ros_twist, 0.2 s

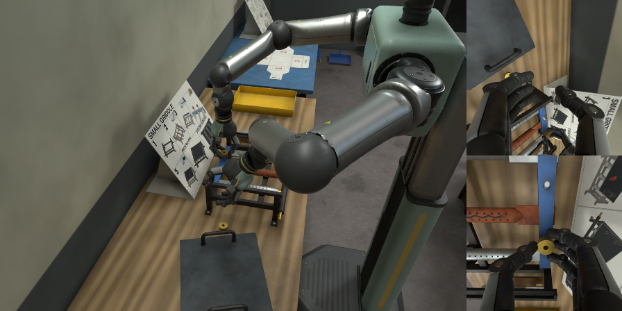R 566 -42 113, -1 -1 -100, 100 9 -1, 23, tips 0 -19 144, 23 12 144, 0 22 147, -23 10 143. L 515 251 195, 62 0 -79, 78 -18 61, 36, tips 0 28 145, 23 -25 147, 0 -26 147, -23 -26 147. Base. Camera 286 985 933, 18 -76 -62, -97 -23 -1

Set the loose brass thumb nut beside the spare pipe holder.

right_twist: {linear: {x: -0.003, y: -0.004, z: 0.002}, angular: {x: -0.01, y: -0.02, z: 0.36}}
right_gripper: {position: 0.008}
right_thumb: {thumb_x: 0.000, thumb_y: 0.009, thumb_z: -0.002}
right_index: {index_x: 0.000, index_y: -0.008, index_z: -0.004}
right_middle: {middle_x: 0.000, middle_y: -0.021, middle_z: -0.012}
right_ring: {ring_x: 0.000, ring_y: -0.007, ring_z: -0.005}
left_twist: {linear: {x: -0.002, y: 0.000, z: 0.001}, angular: {x: 0.00, y: 0.00, z: 0.00}}
left_gripper: {position: 0.037}
left_thumb: {thumb_x: 0.000, thumb_y: 0.000, thumb_z: 0.000}
left_index: {index_x: 0.000, index_y: 0.000, index_z: 0.000}
left_middle: {middle_x: 0.000, middle_y: 0.000, middle_z: 0.000}
left_ring: {ring_x: 0.000, ring_y: 0.000, ring_z: 0.000}
cmd_vel: {linear: {x: -0.002, y: 0.000}, angular: {z: 0.00}}
